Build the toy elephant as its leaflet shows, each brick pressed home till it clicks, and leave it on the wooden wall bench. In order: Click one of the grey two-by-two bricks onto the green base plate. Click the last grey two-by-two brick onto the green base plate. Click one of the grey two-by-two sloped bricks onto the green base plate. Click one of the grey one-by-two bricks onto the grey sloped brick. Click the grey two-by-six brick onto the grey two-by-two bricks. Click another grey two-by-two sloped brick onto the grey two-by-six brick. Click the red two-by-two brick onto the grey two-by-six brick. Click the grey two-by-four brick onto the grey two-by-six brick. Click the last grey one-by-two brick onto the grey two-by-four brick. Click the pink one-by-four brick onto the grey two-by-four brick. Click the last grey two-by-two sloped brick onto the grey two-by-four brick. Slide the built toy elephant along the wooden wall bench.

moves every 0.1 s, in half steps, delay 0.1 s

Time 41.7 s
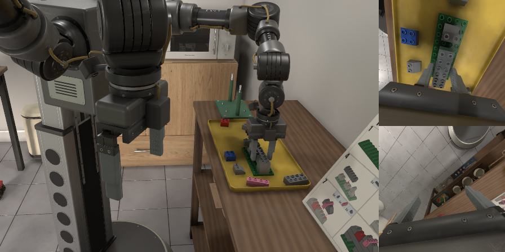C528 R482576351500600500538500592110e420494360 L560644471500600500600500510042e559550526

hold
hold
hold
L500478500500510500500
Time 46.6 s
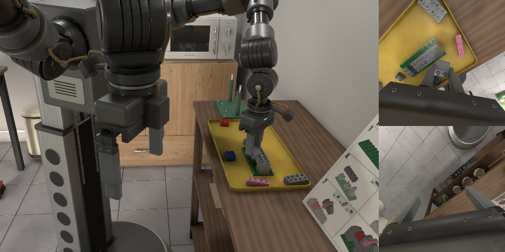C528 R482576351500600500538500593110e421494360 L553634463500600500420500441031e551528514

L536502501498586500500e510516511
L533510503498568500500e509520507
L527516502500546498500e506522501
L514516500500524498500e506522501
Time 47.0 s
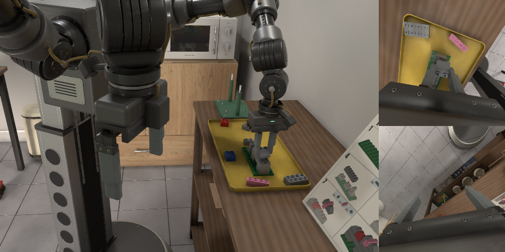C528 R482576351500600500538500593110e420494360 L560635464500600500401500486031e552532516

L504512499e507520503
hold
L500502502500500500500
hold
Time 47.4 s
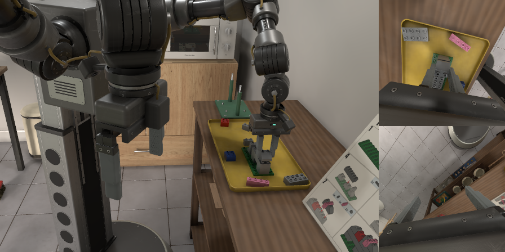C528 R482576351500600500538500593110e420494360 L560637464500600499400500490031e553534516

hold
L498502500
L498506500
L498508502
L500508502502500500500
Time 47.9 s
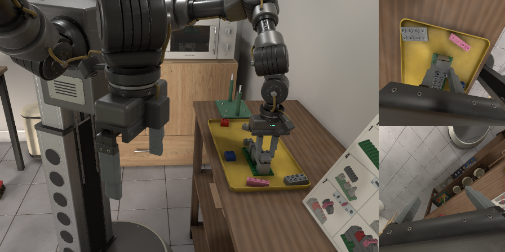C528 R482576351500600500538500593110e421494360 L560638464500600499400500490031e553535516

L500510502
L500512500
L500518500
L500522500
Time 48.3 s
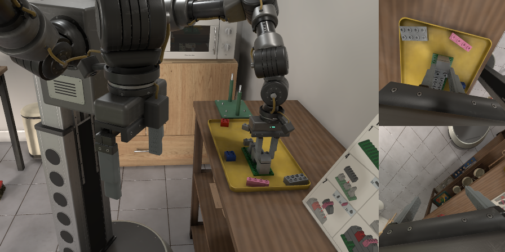C528 R481576351500600500538500593110e421494360 L560639464501600500400501490031e553536515

L500518500
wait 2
L500508500
L500500500500500502510
L500500500500500502509
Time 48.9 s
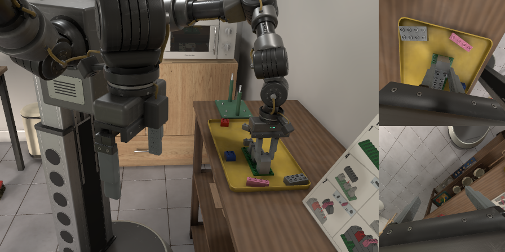C528 R482576351500600500538500593110e420494360 L560640464500600500400500490036e553536515

hold
L498498500
hold
hold
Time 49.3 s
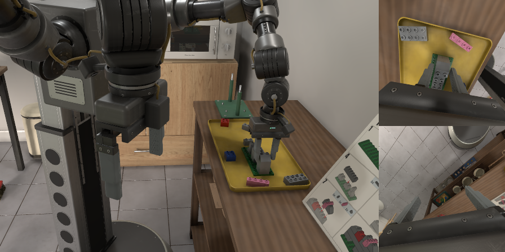C528 R482576351500600500538500592110e420494360 L560639464500600500400500490040e553536515

hold
L496468513500502500500
L489442534502504500500
L479456574504508499500
L466494610508512501500
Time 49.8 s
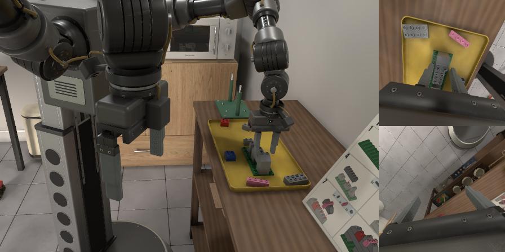C528 R482576350500600500538500593110e421494360 L559632468500600501400500492040e554529523

L463512629508512501500
L461516631508512501500
L461516629509512503500e518510592
L459516630509512503500e514516593
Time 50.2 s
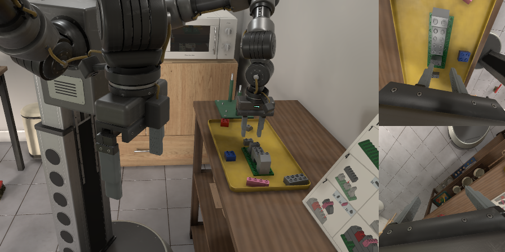C528 R482576351500600500538500593110e421494360 L551634495501600507400501501040e559528541

L461514629508510501500e510530596
L461514631510512499500e509532600
L462516627510512501500e501526591
L464518623508512501500e494516584
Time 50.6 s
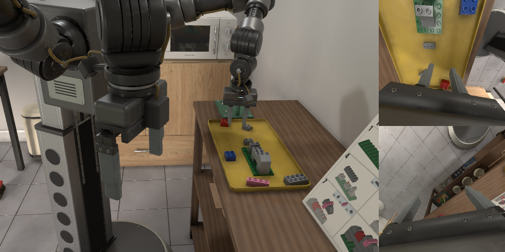C528 R482576351500600500538500592110e420493360 L543637522502599512401500510040e561534562

L468522600506508501500e492524568
L475528575506506499500e497530549
L488524540
L498514514
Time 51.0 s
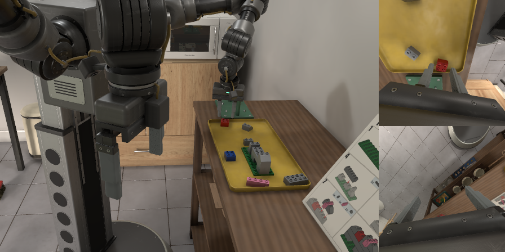C528 R482576351500600500538500592110e420494360 L538642542503599516401500516040e560539573

L502506500
L500502498
hold
hold
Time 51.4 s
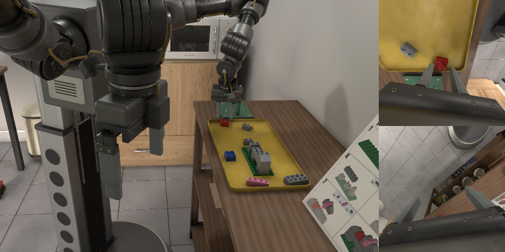C528 R482576351500600500538500593110e421494360 L538643542503599517401500516040e560539573

L502506500
L506512501
L506524501
L502532500e504536501
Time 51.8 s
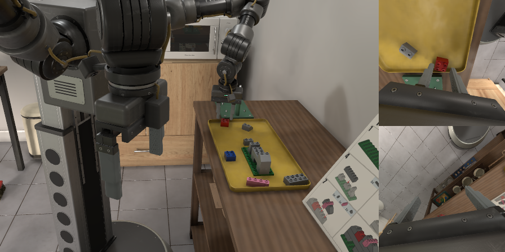C528 R482576351500600500538500593110e421494360 L539645542503599517401500516040e560542573

L500526500e503538504
L500514500e501524506
L500506500e499516508
Le500504500
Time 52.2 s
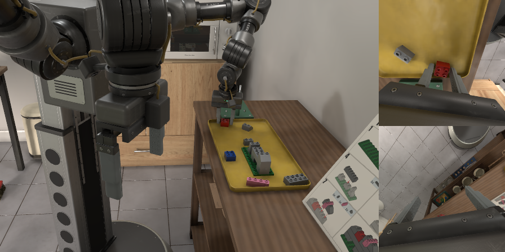C528 R482576351500600500538500593110e421494360 L539650542503599517401500516040e561548574

hold
L502500500500500500460
hold
hold
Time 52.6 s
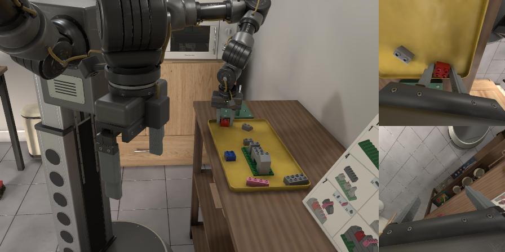C528 R482576351500600500538500593110e421493360 L539650542503599517401500516032e561547574

hold
hold
hold
L502468490500498500500
L508440473500496500500
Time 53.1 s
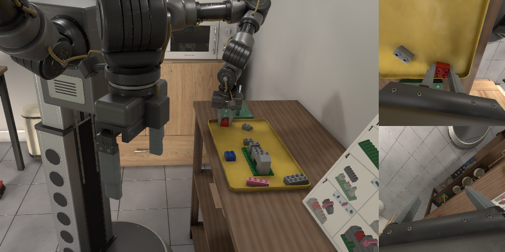C528 R482576351500600500538500592110e421493360 L539650542502599517401500515031e561546574

L519442435500492500500
L530462401500490500500
L535472384502490500500
L539474381500488500500
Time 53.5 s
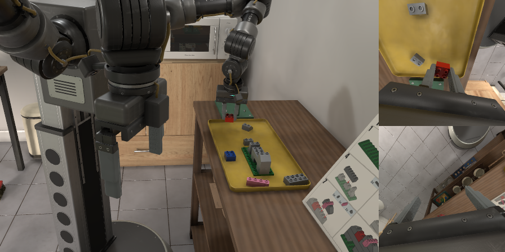C528 R481576351500600500538500592110e421493360 L543639527502599517400500510031e562537559

L537476381498488500500
L535476384498488500500e492482404
L534476386500488498500
L535474384500488498500
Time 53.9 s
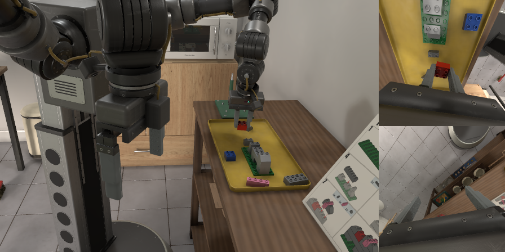C528 R482576351500600500538500593110e421493360 L551634502500598517400500501031e560534538

L535476384500490500500e475486401
L534482390498490500500e467482398
L529496409498492498500e469494414
L522506432498494498500
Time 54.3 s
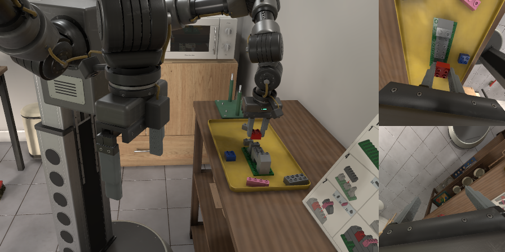C528 R482576350500600500538500593110e421494360 L557630478498598517400499492031e553531518

L513512464
L504512489
hold
hold
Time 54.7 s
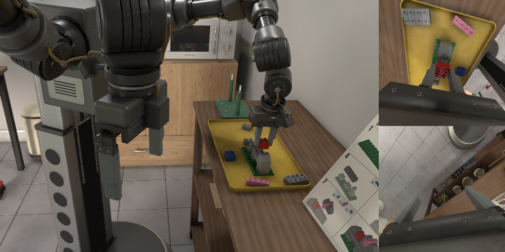C528 R482576351500600500538500593110e421494360 L559632471498599517400500491031e552534513

L500500502
hold
L500502502
L500512500
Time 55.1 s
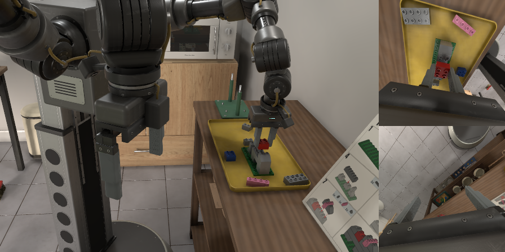C528 R482576351500600500538500593110e421494360 L559632471498599516400500491031e552534513

L500522500500498500500
L502524498
L501518496
L499512496
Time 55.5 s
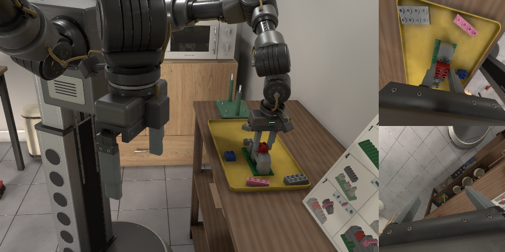C528 R482576351500600500538500592110e420494360 L560636471498599517401500490031e552537512

L500508498
L500506500
L500506500
L500510500
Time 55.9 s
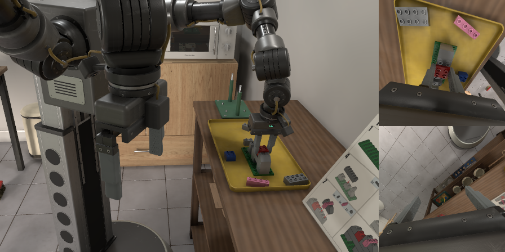C528 R482576351500600500538500593110e421494360 L560638470498599516401500490031e552539512

L500514500
L498518502
L500524502
hold
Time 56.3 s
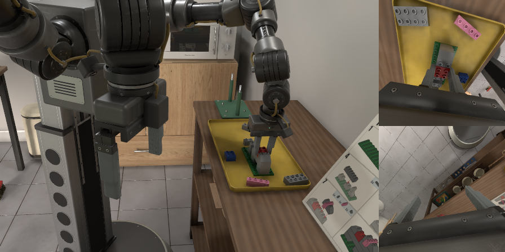C528 R481576351500600500538500593110e421493360 L560639470499599517401500490031e552539511

hold
hold
L500510502
L498502502500500500511
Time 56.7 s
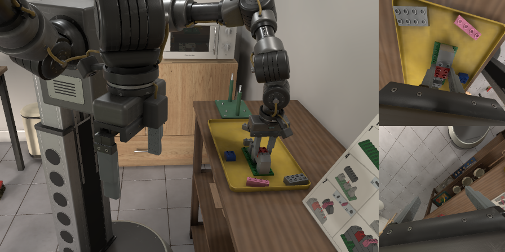C528 R481576351500600500538500593110e421494360 L560639470499599517401500490031e552539511

L498500502
hold
L500498500
L500498500
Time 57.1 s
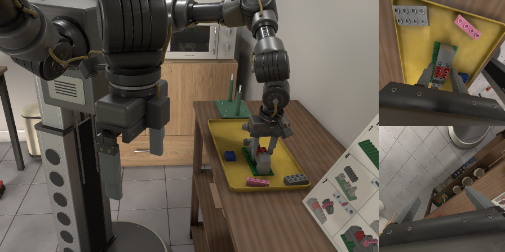C528 R482576351500600500538500592110e421494360 L559639471499599517401500490042e552539512

hold
hold
L502478500500492500500
L503458495498480500500
L514458486496456499500
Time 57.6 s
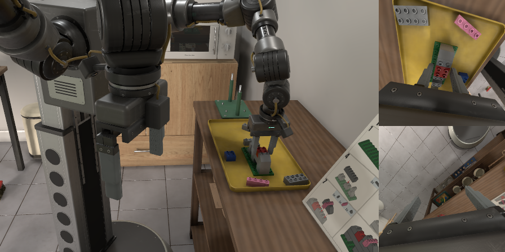C528 R482576351500600500538500593110e421493360 L560636470498599516401500486042e552537513

L525474476494434499500
L538490468493420497500
L547502463493412495500
L547510461495410495500e493524477
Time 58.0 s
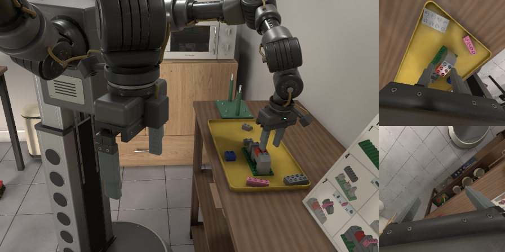C528 R482576351500600500538500592110e420494360 L566631465493599510420500441042e553540512

L547514461495410493500e490522473
L545520461497412490500
L541530466497412490500
L540536470499414490500
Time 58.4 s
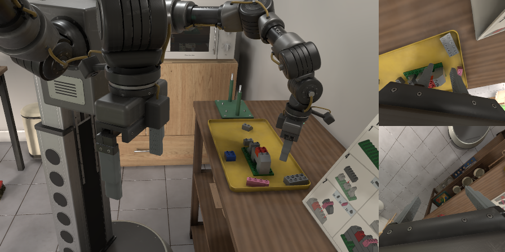C528 R482576351500600500538500592110e420494360 L575635456494600502473500404042e550548505

L537536474499420492500
L527536480501440492500
L516532487501462494500
L507520493499480496500
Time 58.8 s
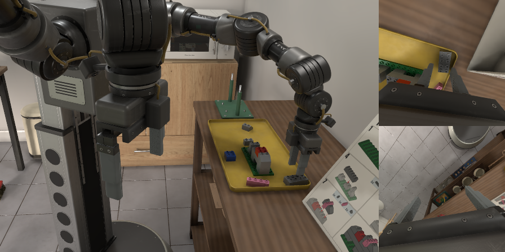C528 R482576351500600500538500593110e420494360 L582642451499600500524500403042e544557497

L504506499500494498500
hold
hold
L498512500500500500500
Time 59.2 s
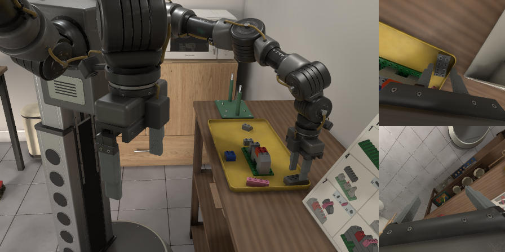C528 R482576351500600500538500593110e420494360 L583644451500600500530500405042e544558496

L498522500
L500522500
L502514500
L500508500
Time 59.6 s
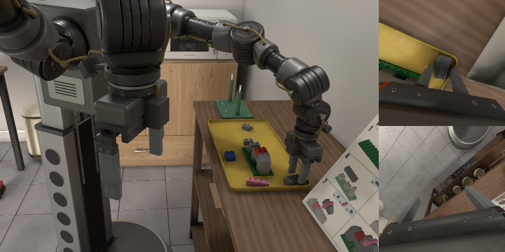C528 R482576351500600500538500592110e420494360 L583648451500600500530500405042e543561495

hold
hold
L500498500500498500460
L500500500500498500460
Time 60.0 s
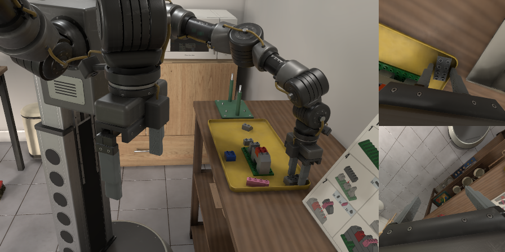C528 R482576351500600500538500593110e420494360 L583648451500600500530500405042e543562495

L500500500500500500460
L500500500500500500462
hold
hold
hold
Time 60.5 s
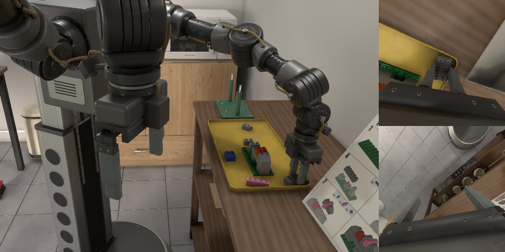C528 R482576351500600500538500593110e420494360 L583648451500600500531500405031e543562495

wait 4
L498476502500512500500
L497452505500526500500
L492434511500548500500
L483432521500568502500
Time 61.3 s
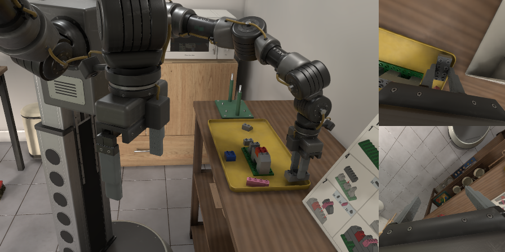C528 R482576351500600500538500593110e420494360 L582640452500600500512500401031e547554499

L475432534500580502500
L466442545500586502500
L456462559500590502500
L449482566500590502500e525444583
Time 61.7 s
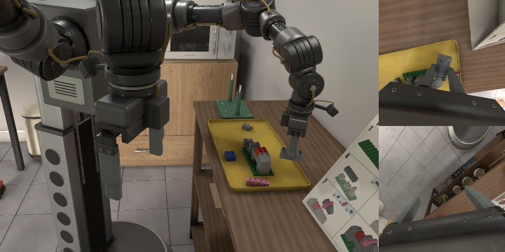C528 R482576351500600500538500593110e420494360 L575628460500600500453500412031e554539515

L446492571500588502500e520454580
L446494571500588502500
L447494566500584502500
L451498564500578502500
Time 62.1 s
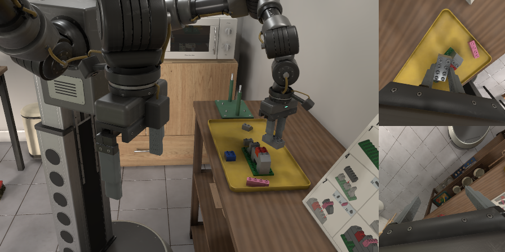C528 R482576351500600500538500592110e421494360 L564627475501600500409501458031e557531530

L459508553500562502500
L471518537500542502500
L485518518500522500500
L495514507
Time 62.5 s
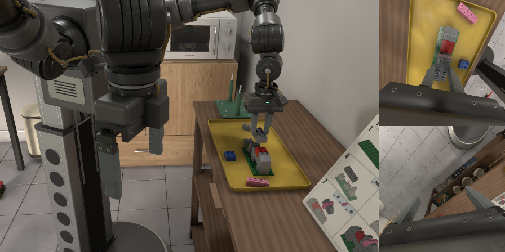C528 R482576351500600500538500593110e421494360 L558629483500600500401500490031e559530537

hold
hold
hold
L502512500
L502524498
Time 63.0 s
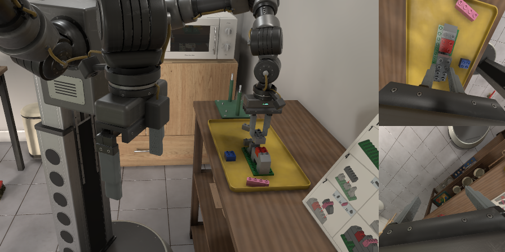C528 R482576351500600500538500593110e421494360 L558630484500600500400500490031e559531537

L501526496
L499518496
L500512498
L500508500
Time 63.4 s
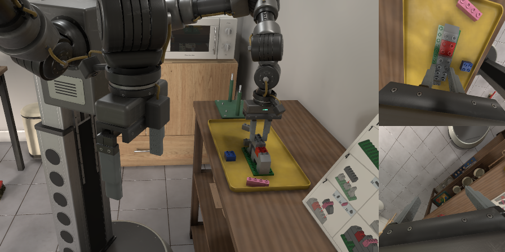C528 R482576351500600500538500593110e421494360 L558635483500600500400500490031e559534536

L500506500
L500506500
L500510500
L500512500
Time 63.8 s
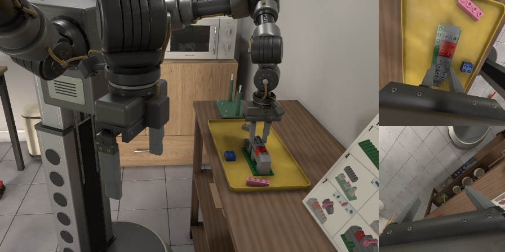C528 R482576351500600500538500593110e421494360 L558636483500600500400500490031e560535535

L500516500
L500522500
L500526500500500502500
L500526500
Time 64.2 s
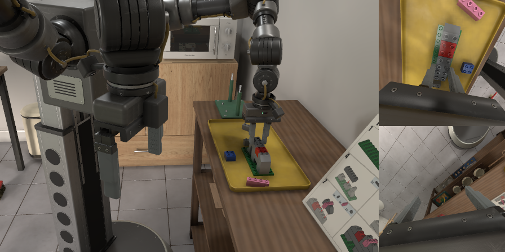C528 R481576351500600500538500593110e421494360 L558637483501600500400501490031e560536535

L500528500
hold
hold
L500514500
L500502500500500502511
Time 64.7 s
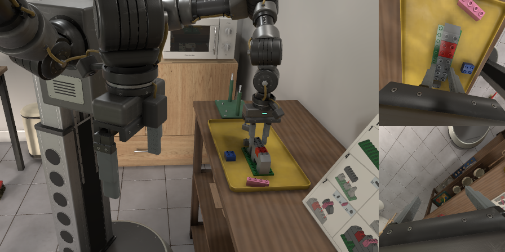C528 R481576351500600500538500593110e421494360 L558637483501600500401501490031e560536535

L500500500
hold
L498498502
hold
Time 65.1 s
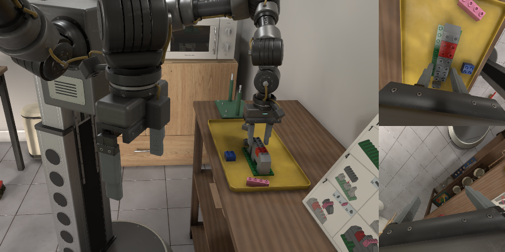C528 R482576351500600500538500592110e420494360 L558638483500600500401500490042e560536535

hold
hold
L498476514e498478514
L495458533500496500500e497462537
